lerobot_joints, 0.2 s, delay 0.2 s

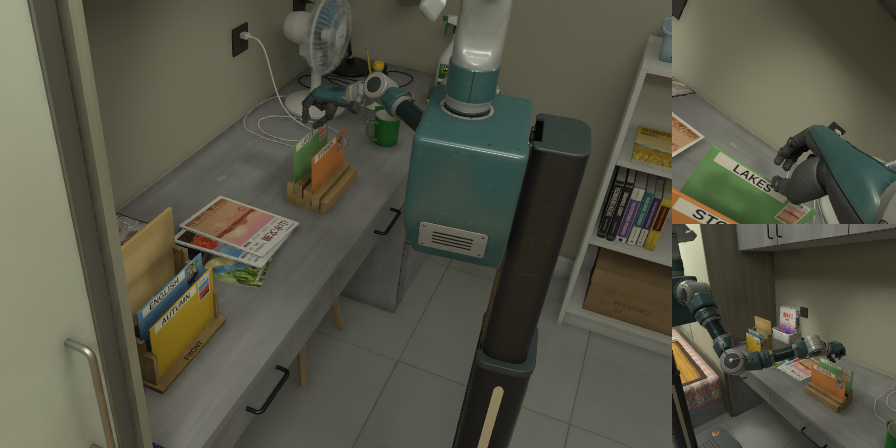R joints -5 43 38 78 73 -46 -41, 483 -618 957, 44 -6 -90, 89 -13 44, 13, tips 15 32 125, 24 60 126, 6 61 125, -10 41 66, -21 39 60. Torso joints 786. Base. Camera -4 965 1808, 20 -79 -58, -96 -28 6
{"j1.pos": -5.2, "j2.pos": 42.8, "j3.pos": 38.1, "j4.pos": 77.7, "j5.pos": 73.3, "j6.pos": -46.5, "j7.pos": -40.7, "grip.pos": 14, "thumb_x.pos": 14.9, "thumb_y.pos": 32.4, "thumb_z.pos": 124.8, "index_x.pos": 23.9, "index_y.pos": 60.3, "index_z.pos": 125.7, "middle_x.pos": 5.8, "middle_y.pos": 60.6, "middle_z.pos": 125.4, "ring_x.pos": -10.2, "ring_y.pos": 40.6, "ring_z.pos": 65.9, "little_x.pos": -21.1, "little_y.pos": 39.0, "little_z.pos": 59.5, "t1.pos": 786.4, "forward.pos": 0.0, "left.pos": 0.0, "turn_left.pos": 0.0}

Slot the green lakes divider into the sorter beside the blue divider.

{"j1.pos": -4.6, "j2.pos": 40.9, "j3.pos": 37.0, "j4.pos": 74.4, "j5.pos": 74.2, "j6.pos": -44.4, "j7.pos": -45.0, "grip.pos": 1, "thumb_x.pos": 14.9, "thumb_y.pos": 39.4, "thumb_z.pos": 124.8, "index_x.pos": 23.9, "index_y.pos": 54.1, "index_z.pos": 125.7, "middle_x.pos": 6.4, "middle_y.pos": 55.4, "middle_z.pos": 125.4, "ring_x.pos": -10.3, "ring_y.pos": 40.5, "ring_z.pos": 65.2, "little_x.pos": -20.7, "little_y.pos": 39.0, "little_z.pos": 59.7, "t1.pos": 786.4, "forward.pos": 0.0, "left.pos": 0.0, "turn_left.pos": 0.0}
